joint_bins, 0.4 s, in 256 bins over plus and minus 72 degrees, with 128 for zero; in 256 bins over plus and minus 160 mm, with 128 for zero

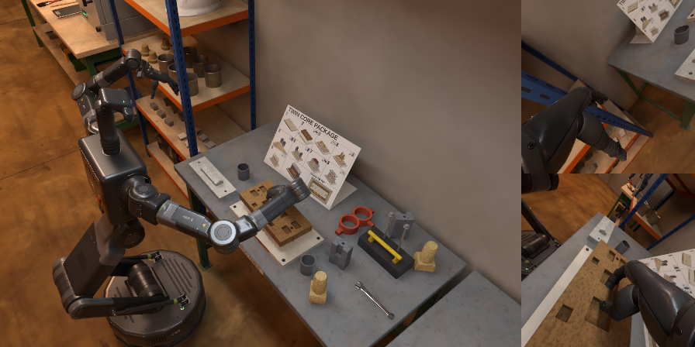R joints 82 63 -63 67 118 -98 -79, 482 -404 959, -2 5 -100, 3 100 5, 27, tips 12 26 124, 17 68 125, 7 69 125, -10 43 56, -22 42 51. L joints 83 86 -43 113 97 -86 11, 398 387 1098, 0 0 -100, -95 31 0, 96, tips 15 12 123, 21 -106 124, 4 -106 125, -13 -107 122, -28 -104 102. Torso joints 242. Base. Camera -173 -1274 2185, 41 60 -69, 83 -56 0

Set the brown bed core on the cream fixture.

127 128 125 126 129 129 122 32 128 128 128 128 128 128 128 128 128 128 128 128 128 128 128 128 128 128 128 128 128 128 255 128 128 128 128 128 128 128 128 128 128 128 128 128 128 128 128 128 128 128
